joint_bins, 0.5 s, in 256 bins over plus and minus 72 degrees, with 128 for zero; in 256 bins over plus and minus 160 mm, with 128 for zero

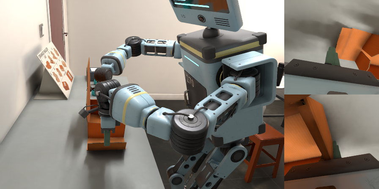R joints 106 30 -109 88 97 -75 56, 486 -167 21, -16 0 -99, -1 -100 0, 9. L joints 91 39 -75 95 77 -96 54, 510 213 90, 0 1 -100, 1 -100 -1, 0. Torso joints 470. Base. Camera 545 923 594, -19 -90 -39, -98 17 8

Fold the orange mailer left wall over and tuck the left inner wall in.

128 128 128 128 128 128 128 20 120 136 124 124 124 141 117 0 128 128 128 128
